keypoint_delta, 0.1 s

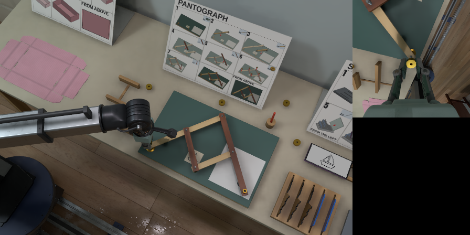R -153 1151 415, 0 100 0, -16 0 -99, 22. Base. Camera 1239, -5 92 40, 100 5 0

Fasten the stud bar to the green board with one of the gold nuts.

R500510500497500479504500522
